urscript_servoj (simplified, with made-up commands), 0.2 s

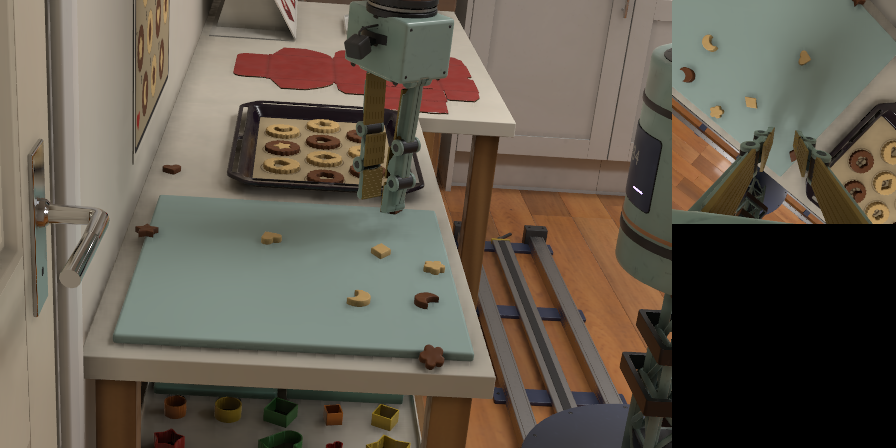R joints -25 40 130 -6 10 -4, 559 238 867, 1 -1 -100, 57 -82 2, 39. Torso joints 160. Camera 685 1638 1399, -4 -92 -39, -100 2 7
servoj([-0.4344, 0.6917, 2.2680, -0.1052, 0.1777, -0.0646])
rq_move(198)
set_torso([0.160])

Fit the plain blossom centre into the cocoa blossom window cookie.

servoj([-0.5203, 0.6943, 2.2566, 0.0236, 0.1915, -0.1483])
